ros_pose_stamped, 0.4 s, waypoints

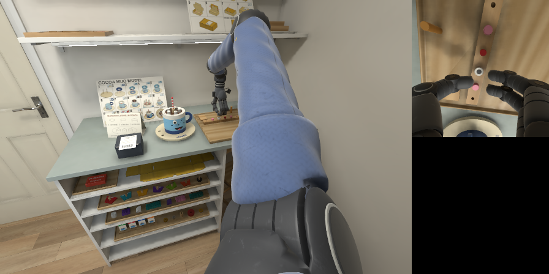R 573 -1060 66, -2 4 -100, -84 55 4, 24, tips 0 -24 158, 15 23 160, -15 22 160. Base. Head -60 32. Camera 101 -89 560, 43 -73 -53, -86 -51 0
pose: {position: {x: 0.5729, y: -1.0598, z: 0.0660}, orientation: {x: -0.474, y: 0.880, z: 0.023, w: 0.001}}
gripper: {position: 0.0242}
thumb: {thumb_x: 0.0000, thumb_y: -0.0241, thumb_z: 0.1584}
index: {index_x: 0.0152, index_y: 0.0227, index_z: 0.1603}
middle: {middle_x: -0.0152, middle_y: 0.0224, middle_z: 0.1599}
base: {forward: 0.0000, left: 0.0000, turn_left: 0.000}
head: {pan: -1.040, tilt: 0.553}

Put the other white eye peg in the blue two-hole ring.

pose: {position: {x: 0.5755, y: -1.0597, z: 0.0252}, orientation: {x: -0.473, y: 0.881, z: 0.014, w: 0.005}}
gripper: {position: 0.0245}
thumb: {thumb_x: 0.0000, thumb_y: -0.0242, thumb_z: 0.1584}
index: {index_x: 0.0152, index_y: 0.0227, index_z: 0.1602}
middle: {middle_x: -0.0152, middle_y: 0.0229, middle_z: 0.1599}
base: {forward: 0.0000, left: -0.0001, turn_left: 0.000}
